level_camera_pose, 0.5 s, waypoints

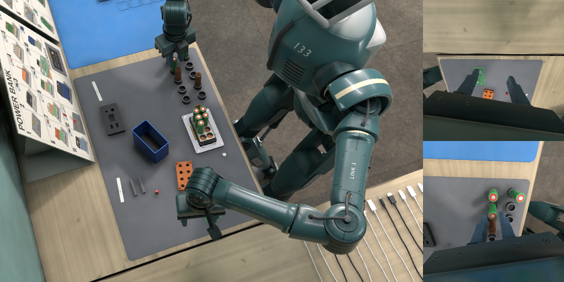R -33 1363 998, 0 100 1, 82 -1 58, 26. L 41 1295 472, 0 100 0, -99 0 -14, 62. Base. Camera 1432, 5 88 47, 100 -6 0
R492841500500600501582499558026 L510824368500600500401500486062 B500500500

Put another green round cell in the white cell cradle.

R492841500500600501582499558009
